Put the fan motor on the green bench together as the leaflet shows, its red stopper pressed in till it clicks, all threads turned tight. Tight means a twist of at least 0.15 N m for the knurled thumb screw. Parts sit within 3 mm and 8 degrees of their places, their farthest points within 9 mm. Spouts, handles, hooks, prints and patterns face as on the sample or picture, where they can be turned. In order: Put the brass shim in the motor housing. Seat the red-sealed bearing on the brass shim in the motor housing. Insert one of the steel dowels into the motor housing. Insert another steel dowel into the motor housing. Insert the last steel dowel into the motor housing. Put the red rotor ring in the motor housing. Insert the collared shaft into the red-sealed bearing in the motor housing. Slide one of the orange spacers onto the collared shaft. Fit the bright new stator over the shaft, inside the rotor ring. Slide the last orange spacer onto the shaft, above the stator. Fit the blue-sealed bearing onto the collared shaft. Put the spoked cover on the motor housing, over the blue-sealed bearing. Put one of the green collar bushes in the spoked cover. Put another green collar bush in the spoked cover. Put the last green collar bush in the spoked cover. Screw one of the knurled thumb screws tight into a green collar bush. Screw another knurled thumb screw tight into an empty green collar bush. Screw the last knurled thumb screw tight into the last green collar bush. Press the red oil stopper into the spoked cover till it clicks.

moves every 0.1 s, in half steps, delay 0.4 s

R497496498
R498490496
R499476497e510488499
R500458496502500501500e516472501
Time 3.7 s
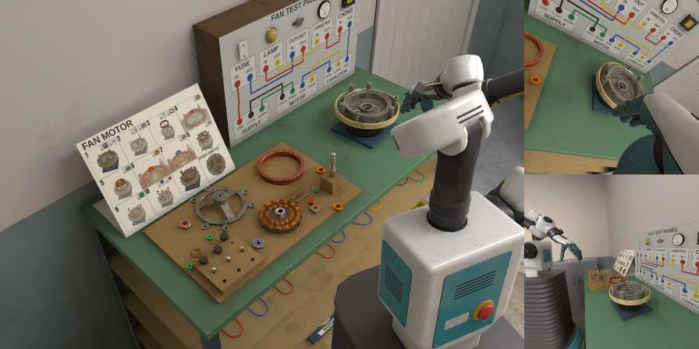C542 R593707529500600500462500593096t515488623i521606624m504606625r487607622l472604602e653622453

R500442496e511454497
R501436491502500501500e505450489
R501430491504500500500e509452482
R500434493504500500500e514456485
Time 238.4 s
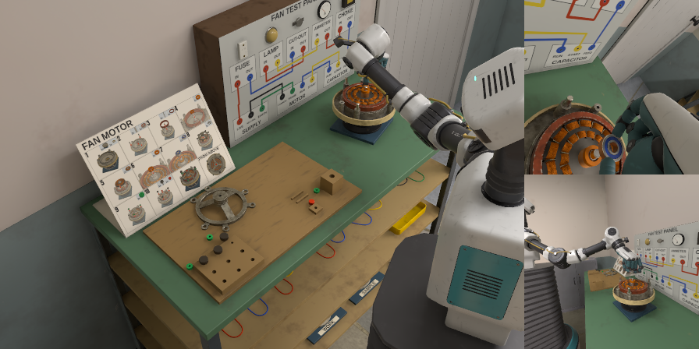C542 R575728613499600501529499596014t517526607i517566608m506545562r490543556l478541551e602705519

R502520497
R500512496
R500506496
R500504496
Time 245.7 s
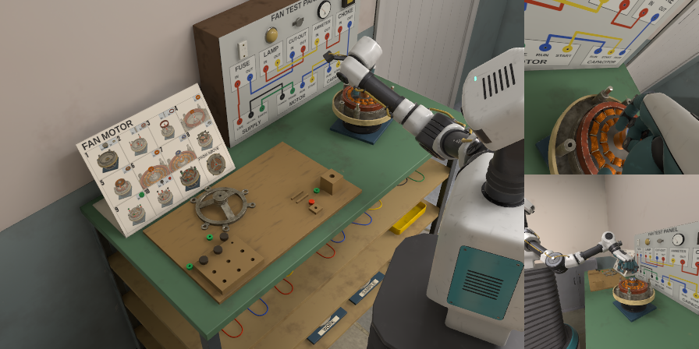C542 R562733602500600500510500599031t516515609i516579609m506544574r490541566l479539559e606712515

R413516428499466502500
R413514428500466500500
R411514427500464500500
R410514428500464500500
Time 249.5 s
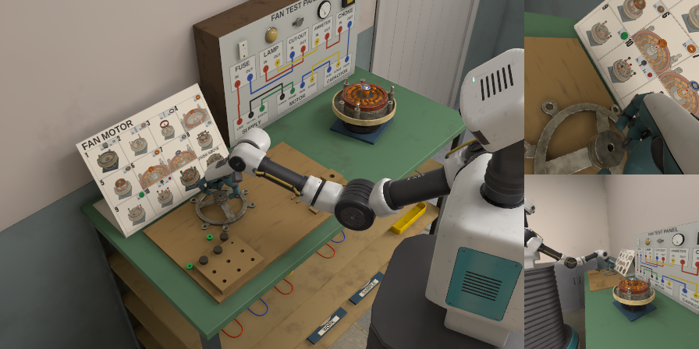C542 R460762519500600500403500524032t516515609i515580609m506544574r490541566l479539559e549723469

hold
Ri501496499
Rt500505499i500494499
Ri500494499
Rt500502500i501495500
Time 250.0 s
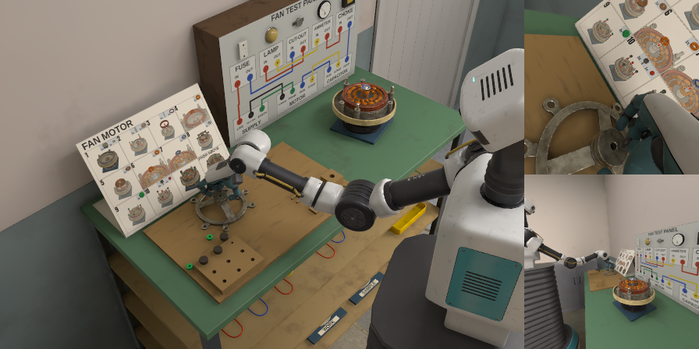C542 R460762518500600500403500524028t516517608i516577609m506544574r490541566l479539559e549723469

Rt500504499i501494498m500500499r500500499l500500499
Rt501512496i502488494m500500497r500500497l500500498
Rt501518494i503483492l501500497
Rm500500497r499500497
Rt502520493i504481492m500500497r499500497l501501497
Rm500500497r500500497
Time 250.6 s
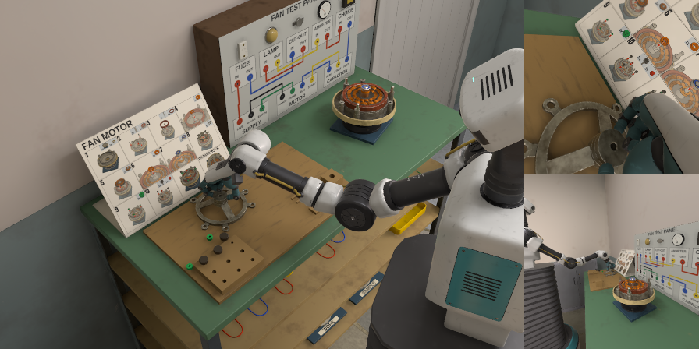C542 R460762518500600500403500524023t516520607i517572608m506544574r490541566l479539559e549723469

Rm500500497r500500497l500500498
Rm500500497r500501497l500500498
hold
Rm500500497r500501497l500501498
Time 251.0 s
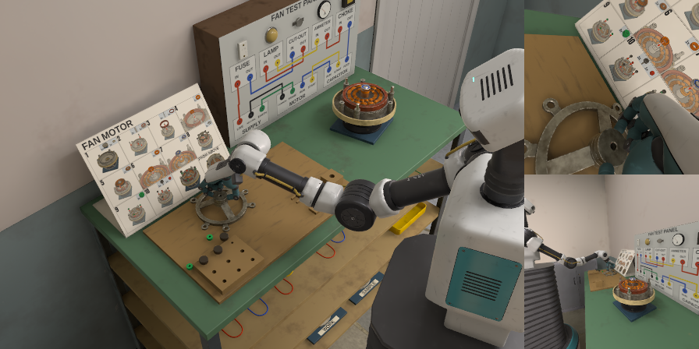C542 R460762518500600500403500524022t517521607i517571608m507544570r490541562l479539556e549723469

hold
hold
Rm500501498r500501499l500501499
hold
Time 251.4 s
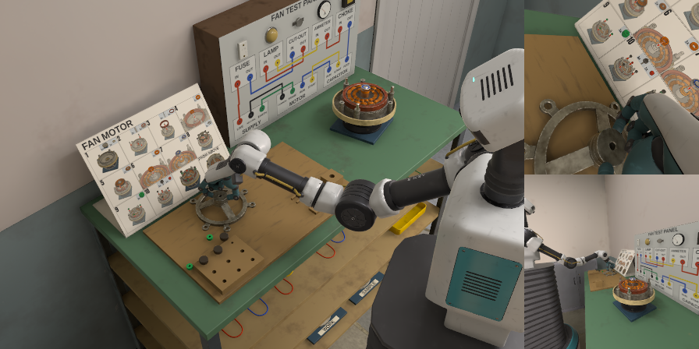C542 R460762519500600500403500525022t517521607i519571608m507544566r490541559l479540553e549723469

R500498496
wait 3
R499484497
R504470500
R519454523500504500500
R540450550500508500500
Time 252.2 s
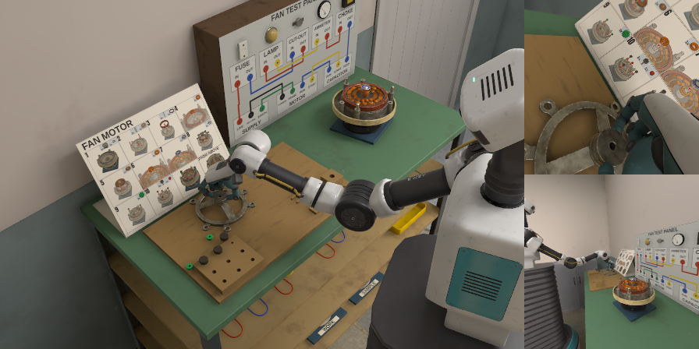C542 R460762518500600500403499525022t517521607i519571608m507545563r490542556l478541551e549723469

R557452572500510500500t503520492i501481491r499501499
R567458581502512501500
R571462586500512500500
R570464585500512500500
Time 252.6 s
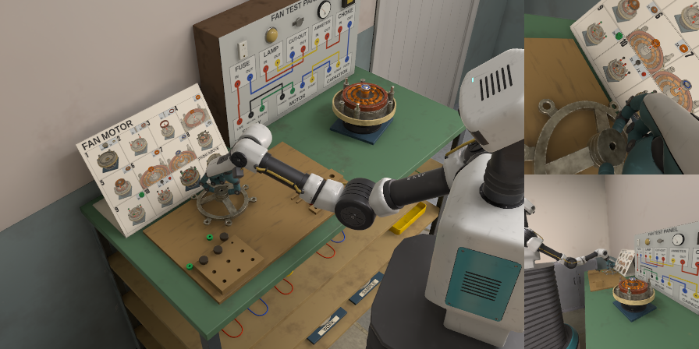C542 R463757521500600500403500526022t516521607i519571608m507545563r490542556l478542551e549723470

R569462587500512500500
R568462584500514500500
R570462585500514500500
R570462585500512500500
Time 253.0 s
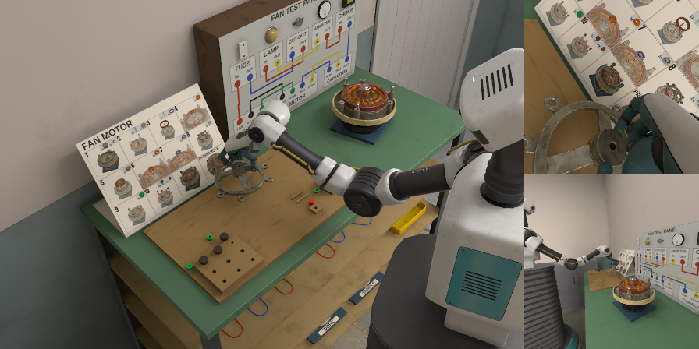C542 R476750538500600500406500534022t518521607i517571608m507545563r490543556l478542551e556724480

R570464585500512500500
R571462586503512499500
R573462580503514499500
R576462575500514500500
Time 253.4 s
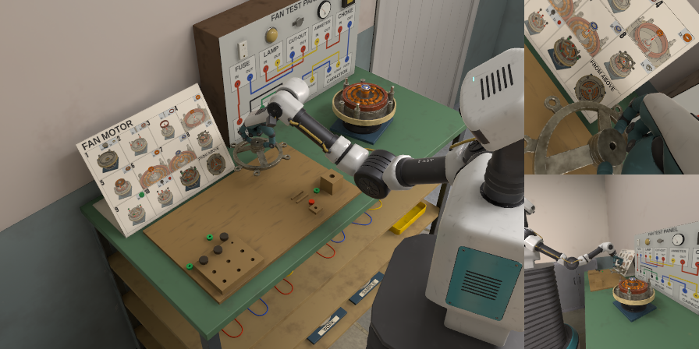C542 R489743557500600500409500542022t518521607i517571608m507545563r490543556l478542551e564721493

R585462568500514500500
R593462562502512501500
R600464552502512501500
R603464547500512500500
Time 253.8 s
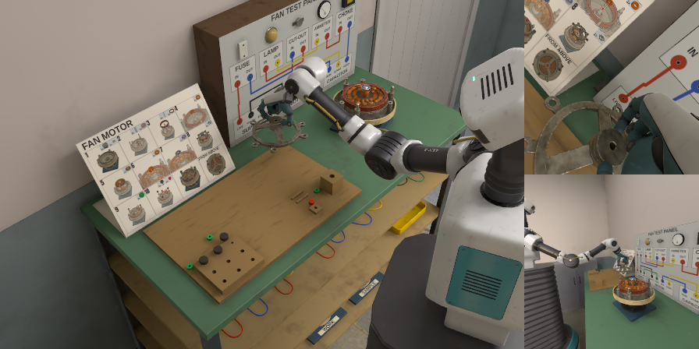C542 R504737574500600501414500550022t518521607i517571608m507545563r489543556l478542551e572715504

R602462544500514500500
R599462545500514500500
R599464545500512500500
R601464546500512500500
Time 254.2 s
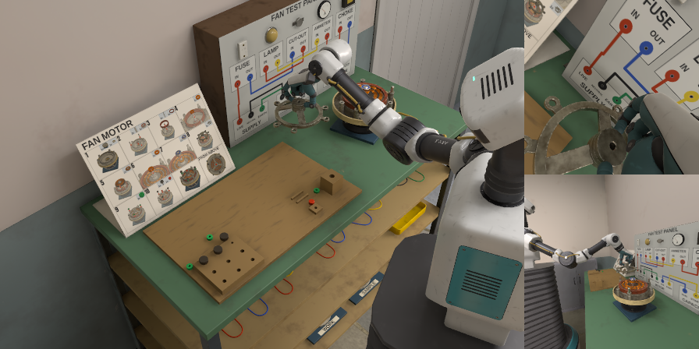C542 R522730588499600501418499558022t518521607i517571608m507545563r489543556l478542551e584711512

R604464545500512500500
R602462544500514500500
R602464544501514498500
R600472543501514498500
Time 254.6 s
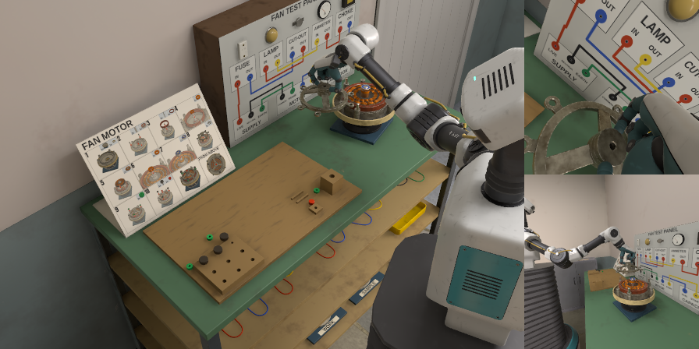C542 R543724598500600501424499565022t518521607i517571608m507545563r489543556l478542551e600705519

R587498537500514500500
R569526529502514501500
R541540513500510500500
R518532502500506500500
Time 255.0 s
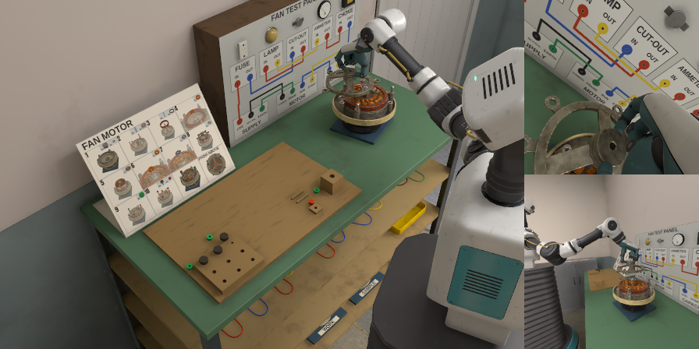C542 R563718608500600501431500572022t518521607i517571608m507545563r489543556l478542551e612697522

R502514497
Rt500520492
hold
hold
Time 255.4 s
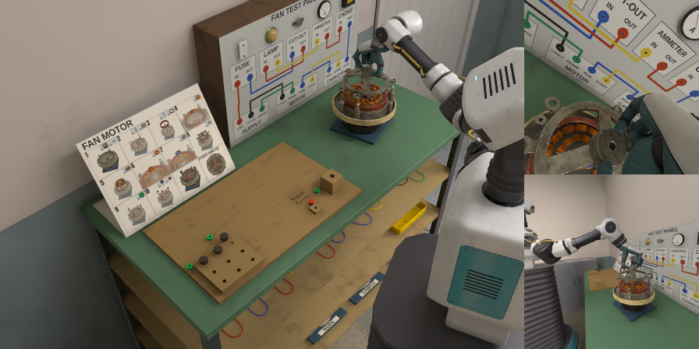C542 R575723614500600500437499577022t518521607i517571608m507545563r489543556l478542551e619694523

hold
hold
R501494494
R502494492
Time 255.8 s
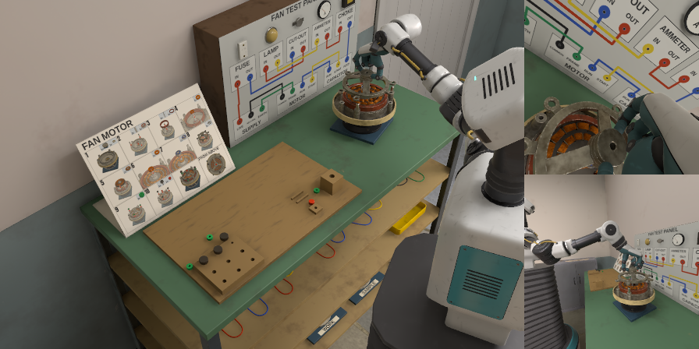C542 R575725614500600501437499578022t517521607i517571608m507545563r489543556l478542551e620694522

hold
hold
hold
hold
R500500496501496498500
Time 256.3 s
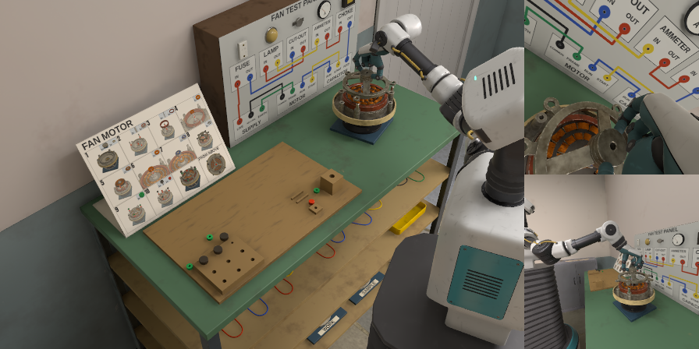C542 R575725614500600501437499578022t517521607i517571608m507545563r489543556l478542551e620694522

R500504496501494498500
R499506494501492498500
R500506496503494499500
R501506494
R503506495500498500500
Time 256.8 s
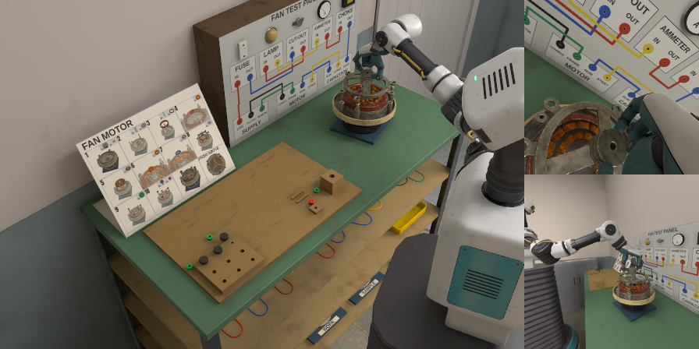C542 R575725614500600501436499577022t517521607i517571608m507545563r489543556l478542551e620694522

R503506495
R500506496
R501508494
R501510494
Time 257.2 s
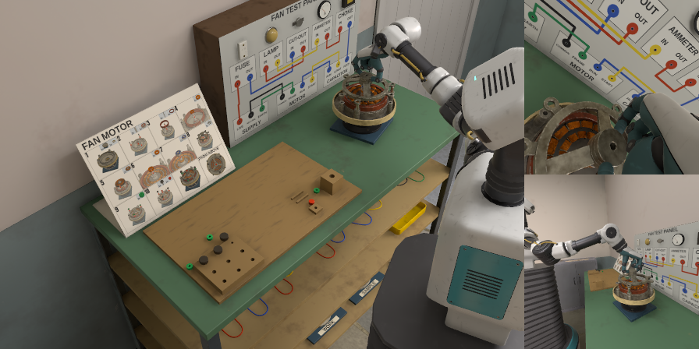C542 R575728614501600502433499574022t517521607i517571608m507545563r489543556l478542551e620695522

R503512495
R502514497
R502494497
hold
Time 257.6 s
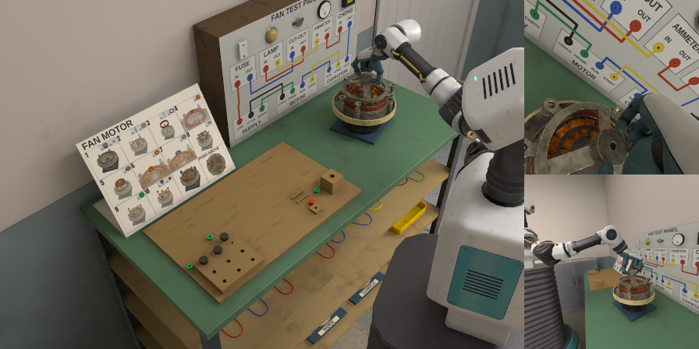C542 R575730614501600502433499574022t517521607i517572608m507545563r489543556l478542551e619696522

hold
hold
hold
hold
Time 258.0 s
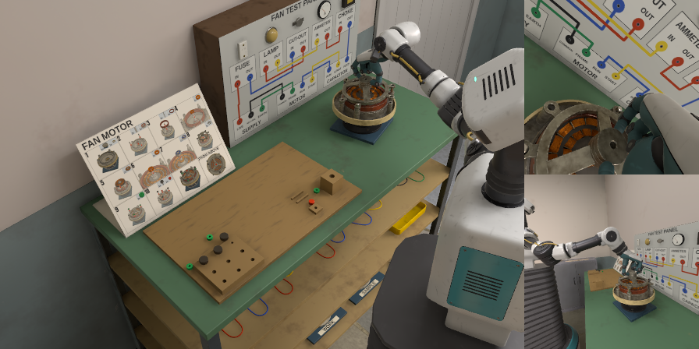C542 R575731614501600501433500574022t517521607i517572608m507545563r489543556l478542551e618696522

R505498496
R505506496
R508512495
R508520495
R509526496t500519494
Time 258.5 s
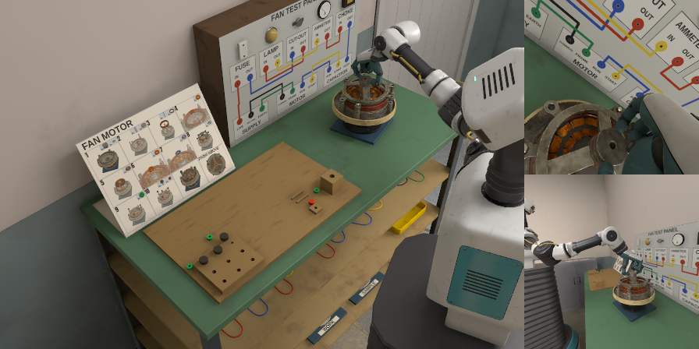C542 R575731614501600501433500574022t517521607i517572608m507545563r489543556l478542551e619696522

R509530496
R504520493501500498500
R506526494
hold
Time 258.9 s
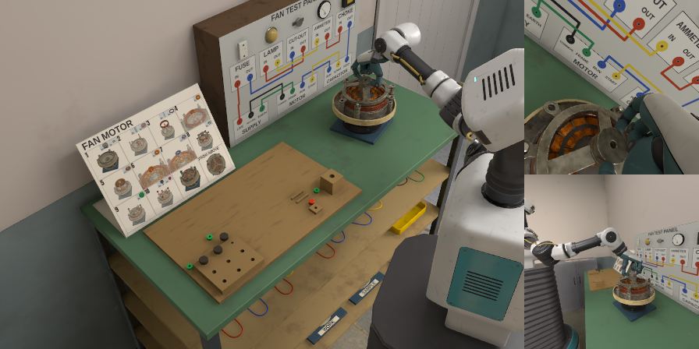C542 R575731614501600502433499574022t517522606i516572608m507545563r489543556l478542551e620696522

hold
hold
R503518495
R503510495
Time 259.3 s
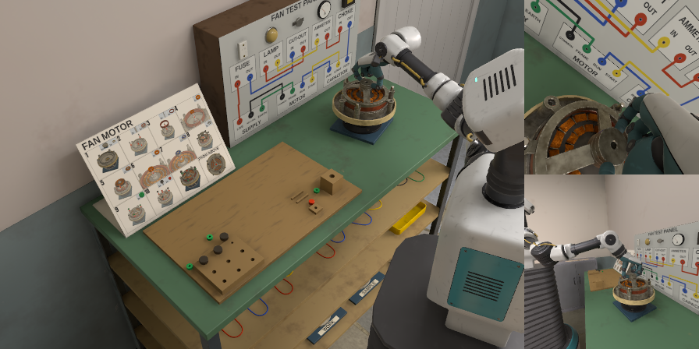C542 R576734614501600504433498574022t517521606i517572607m507545563r489543556l478542551e621697521

R502504497
R502498497t501515496i502485495
Rt500505499i501495499
Rt500499499i500501500
R503498495t498497500i499503500
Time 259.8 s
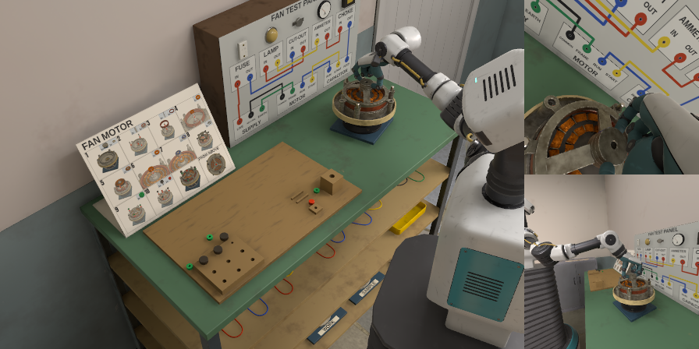C542 R576734614501600503433498574022t517521606i517572607m507545563r489543556l478542551e620697521

Rt497496500i499504500
Rt498497501
Rt501498500i500502500
Rm500499505r500498504l500499504
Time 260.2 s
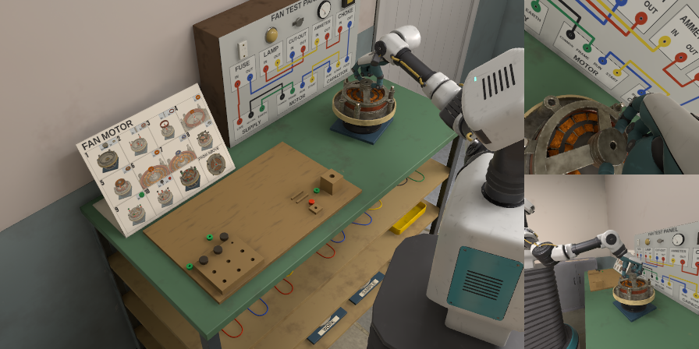C542 R576734614501600502433499574023t517521606i517572607m507545563r489543556l478542551e620697521

R500494496i500501500m500499506l500499503
R500484496m500501507r500498507l501498506
R500472496m500500506r500500504l501500503
R500450496m500500505r500500504l500500503
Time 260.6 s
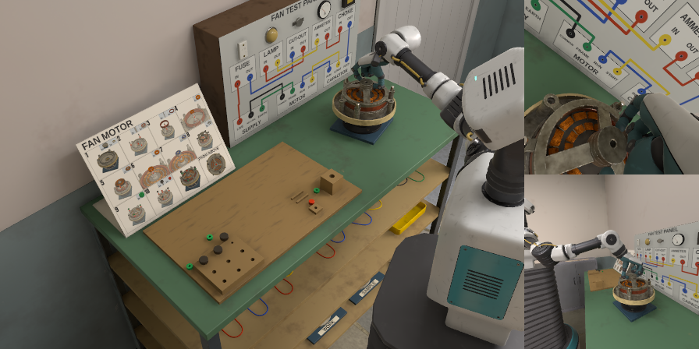C542 R576734614502600502433500574028t515517607i516576607m507545563r489543556l478542551e620697521

R501438494l500500502
R501442494m500500502r500500502
R501458494
R501478494r500499501l501500501
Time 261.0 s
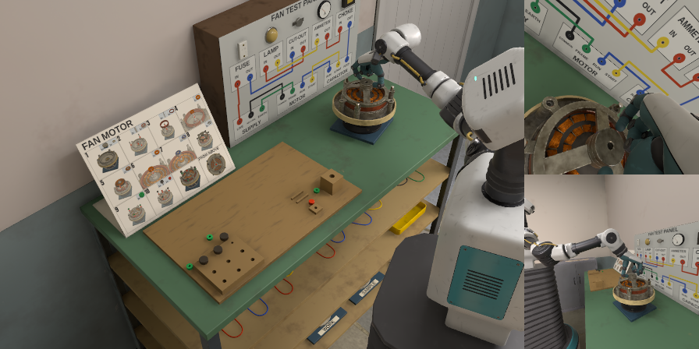C542 R576732614502600502433500574029t516517607i516577607m507544571r490541562l478540557e620696522

Rr500499501
hold
Rl500499501
hold
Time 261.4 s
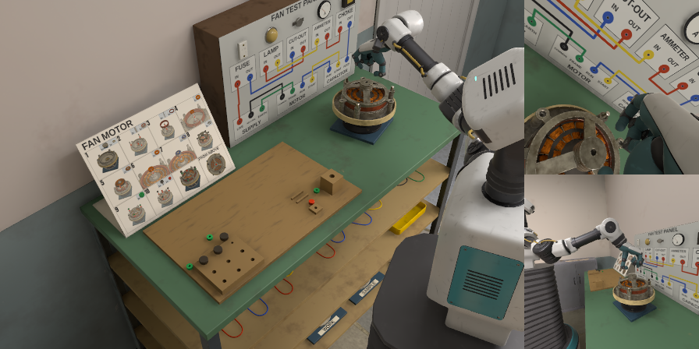C542 R576722614502600502433499574029t516517607i516577607m507544574r490541565l478540558e619693523

R500496496
Ri500501501
Rt500498504i499504506
Rt503491512i498512514
Rt500482516i499521515
Rt497476512i500522509
